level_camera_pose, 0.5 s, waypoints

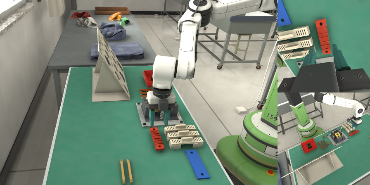R 99 543 744, 0 100 0, -99 0 -15, 44. Base. Camera 639, 2 49 87, 100 -4 0
R525636436500600500401500485044 B500500500

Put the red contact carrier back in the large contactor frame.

R525654436500600500401500485044
